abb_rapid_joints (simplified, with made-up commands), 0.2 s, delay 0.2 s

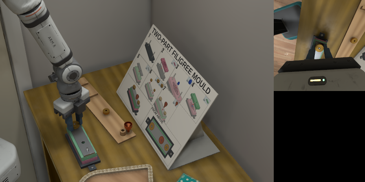R joints 28 22 139 0 19 71, 359 -161 63, 0 0 -100, 99 -16 0, 28. Torso joints 475. Base. Camera -438 -882 1093, 65 40 -65, 52 -86 0
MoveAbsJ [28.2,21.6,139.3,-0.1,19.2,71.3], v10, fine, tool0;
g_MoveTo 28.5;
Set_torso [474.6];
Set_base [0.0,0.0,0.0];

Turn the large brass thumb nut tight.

MoveAbsJ [28.0,21.6,139.2,-0.2,19.2,123.9], v10, fine, tool0;
g_MoveTo 0.5;
Set_base [0.1,0.0,0.0];
